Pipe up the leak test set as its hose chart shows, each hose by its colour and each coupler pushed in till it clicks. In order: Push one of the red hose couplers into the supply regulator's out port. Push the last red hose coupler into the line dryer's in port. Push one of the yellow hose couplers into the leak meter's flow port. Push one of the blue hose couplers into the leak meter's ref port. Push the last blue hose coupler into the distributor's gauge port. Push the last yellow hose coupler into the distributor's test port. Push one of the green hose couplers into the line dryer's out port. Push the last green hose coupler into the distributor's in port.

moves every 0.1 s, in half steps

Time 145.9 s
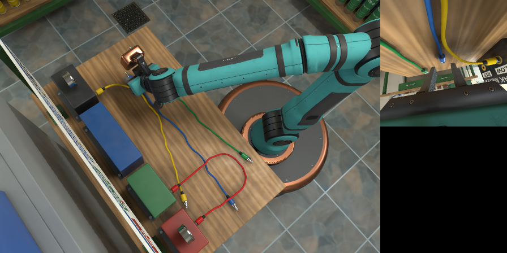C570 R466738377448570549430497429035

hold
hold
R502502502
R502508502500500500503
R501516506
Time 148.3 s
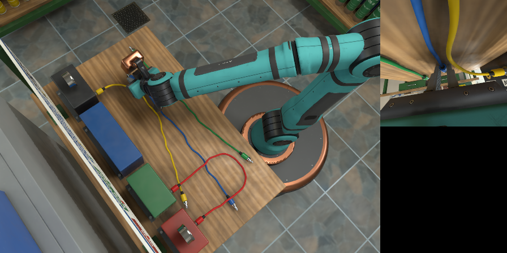C570 R466745378449570550430500429015

R487472510500480500500
R482466515500470500500
R476466517500460500500
R474468520500452500500
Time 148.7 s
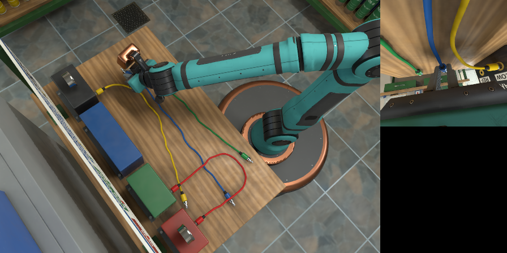C570 R463741380443571543440500420015

R472474518500448502500
R472478518500448502500
R474484518500450502500
R476486517500454502500
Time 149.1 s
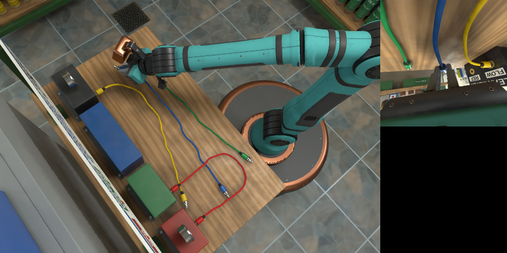C570 R458738383433571523468500405015

R478488517500456502500
R480488517500458502500
R480488515500458502500
R478488515500456502500
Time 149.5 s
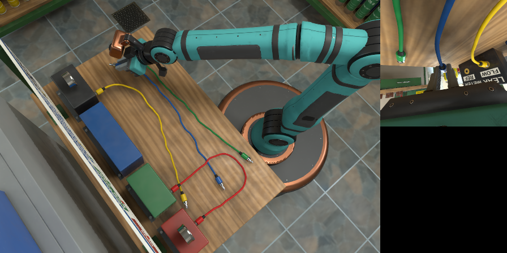C570 R454736385430571507490500401015

R476488517500452502500
R474488518500448502500
R472486518498446502500
R472484516498444502500
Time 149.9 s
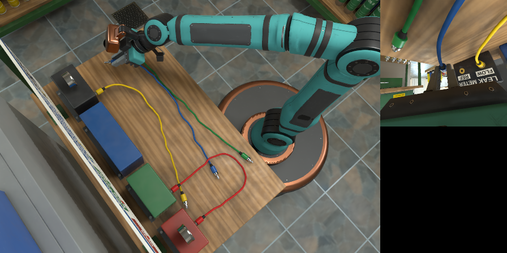C570 R450735388430571488517500401015

R472486518498444502500
R474486518500444502500
R474488518500444502500
R471490510500448500500
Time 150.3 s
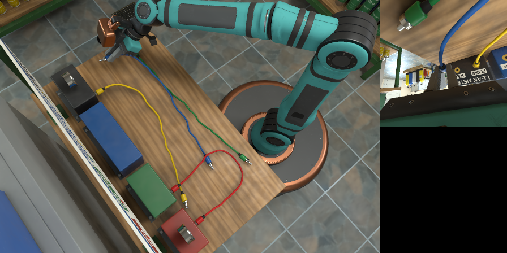C570 R446734390437570468546500411015

R467492496498454500500
R462498473498464500500
R459504449500474500500
R458510433500484500500
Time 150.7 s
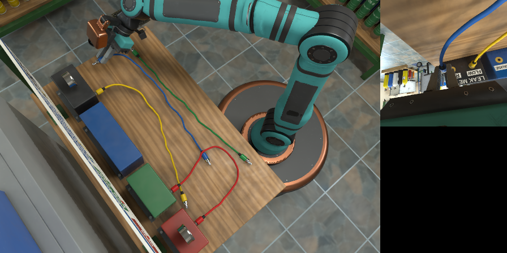C570 R439734386444570456562500421015

R464514430
R474514441
R484510460
R492506475
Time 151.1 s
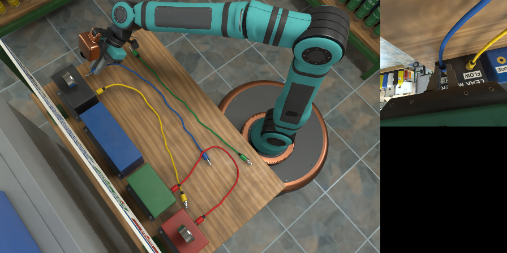C570 R435736378445570455564500423015

hold
hold
hold
R502498500
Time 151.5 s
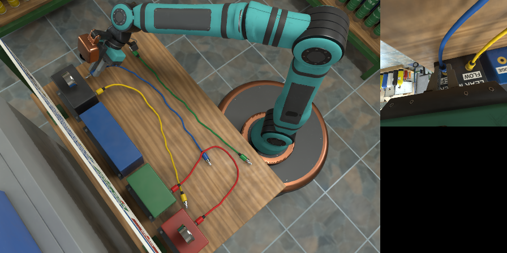C570 R434737376445570455564500423015

R497498496500498502500
R493498493
R489498491
R488496489
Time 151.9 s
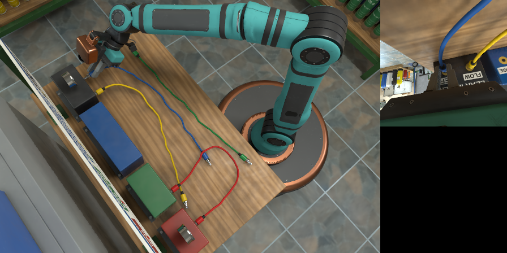C570 R433737375445570454564500423015

R488496489
R488494489
R488496487
R486498486
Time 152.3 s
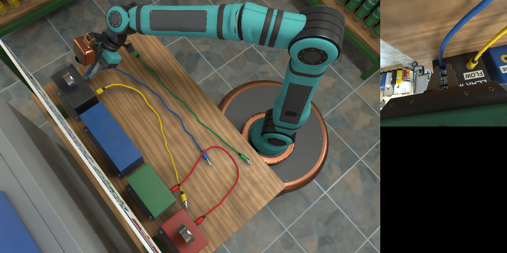C570 R431737374445570454564500424015

R484498484
R486498486
R486498488
R491498491498500502500
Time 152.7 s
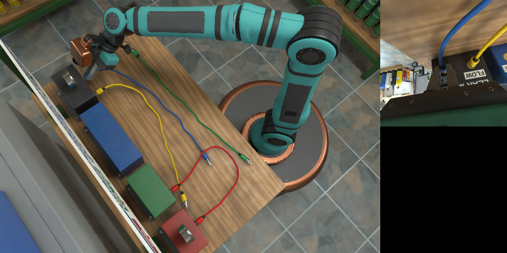C570 R429737373446571455564500423015

hold
hold
hold
R500498498
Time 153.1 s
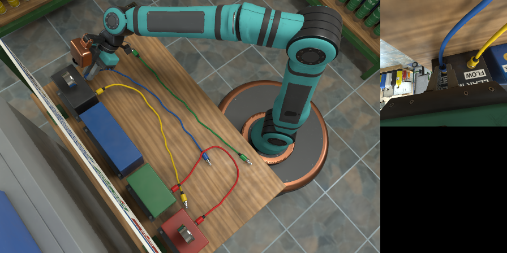C570 R429737373446571455564500423015

R504498501
R506498503
hold
hold
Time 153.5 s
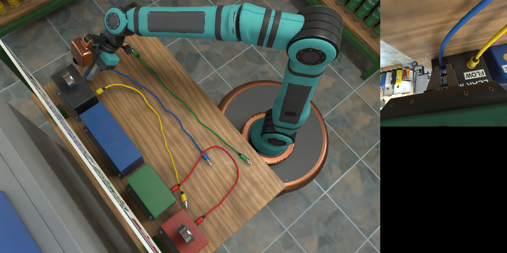C570 R430737372445570454564500424015

R502498500500498500523
hold
hold
R502496498
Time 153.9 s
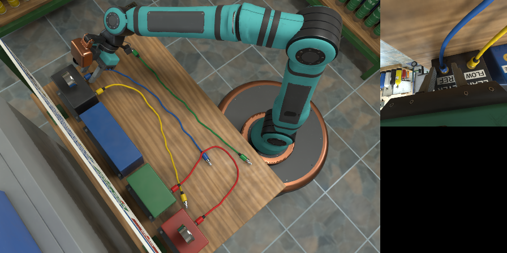C570 R430737373445570454565500424038

hold
R502496500
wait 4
R508492503
R515484508
R531476508500496500500
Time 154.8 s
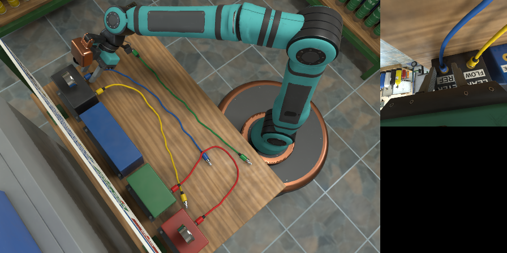C570 R430736373446570454565500424038

R549470503500490500500
R569468488500480500500
R587472472500470500497
R601480454500462500500
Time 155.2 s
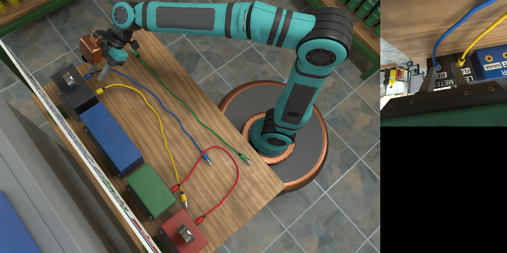C570 R439732372449570449571500430035

R609488439500454500500
R613494430500450498500
R615494426500448498500
R617496425500446498500
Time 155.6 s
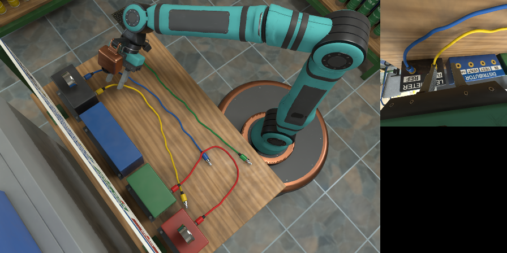C570 R456731362463570439586501449035

R619496423500446500497
R619498425500446498500
R619496425498446498500
R617496425500446498500
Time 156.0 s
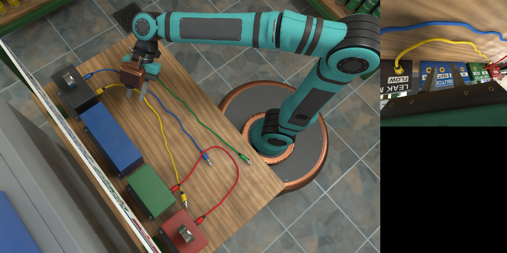C570 R474731350482570431597501476032

R617496425500446498500
R617496425500446500500
R617496425500446500496
R617496425500448500500
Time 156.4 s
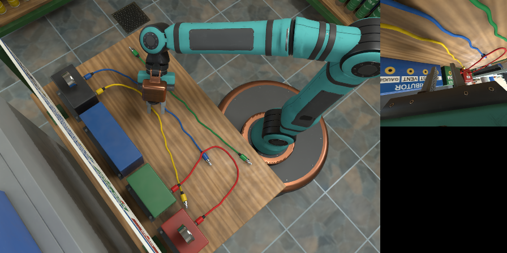C570 R490731340500570429600501500032

R617498425500448498500
R617496427500448498500
R615500430500446498500
R606506437500448498500
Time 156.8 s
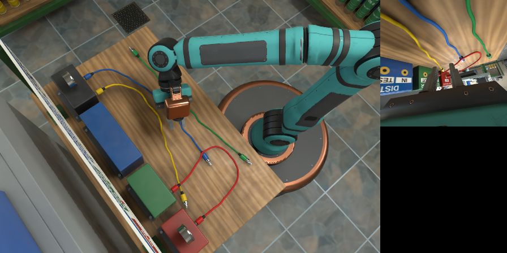C570 R510731327522571433595501531028

R591518445500452498500
R569528460500458498500
R547534471500466500500
R528534484500474500500
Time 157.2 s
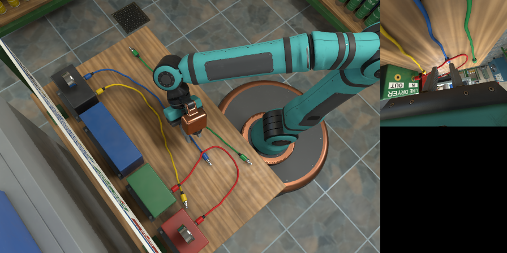C570 R522734320537571440585500553028

R515528492500482500500
hold
R504508499
hold
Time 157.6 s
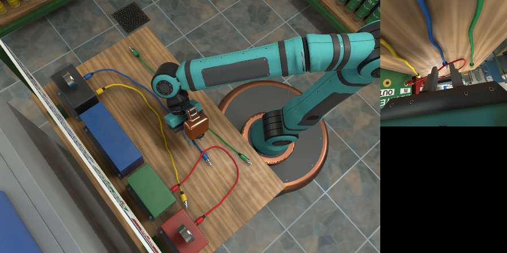C570 R523738319542571443581500559028

hold
hold
R502504500
R504510499
